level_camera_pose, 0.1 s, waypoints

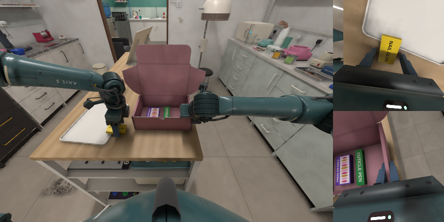R 105 355 383, 1 76 65, 100 1 -2, 9. L -203 388 337, -16 99 0, -5 -1 100, 66. Base. Head 0 41. Camera 1251, 0 66 75, 100 0 0
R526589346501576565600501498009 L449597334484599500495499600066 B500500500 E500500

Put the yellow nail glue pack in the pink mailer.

R526589346501576565600501498000 L449598334484599500495499600066 E499500
